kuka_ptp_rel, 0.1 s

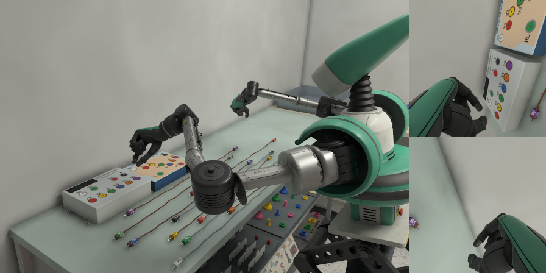R joints 87 46 -67 88 26 -89 16, 660 -354 974, 1 -69 -73, 100 2 0, 5, tips 16 32 123, 16 60 124, 6 44 74, -10 40 65, -21 39 59. L joints 84 53 -64 100 30 -85 13, 637 336 973, 15 66 -73, -98 22 0, 2, tips 16 -34 123, 16 -59 124, 6 -43 73, -10 -40 66, -21 -39 59. Torso joints 191. Base. Camera -136 992 1419, 57 -75 -34, -79 -61 2

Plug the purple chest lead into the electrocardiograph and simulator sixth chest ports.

R: PTP_REL {A1 -0.04, A2 0.13, A3 0.04, A4 0.10, A5 0.05, A6 0.04, A7 0.01}
R: GRIP(10.7)
L: PTP_REL {A1 0.04, A2 -0.04, A3 -0.01, A4 0.10, A5 -0.04, A6 -0.13, A7 0.04}
L: GRIP(10.2)
SET_base({forward 1.9, left 6.1, turn_left 0.64})
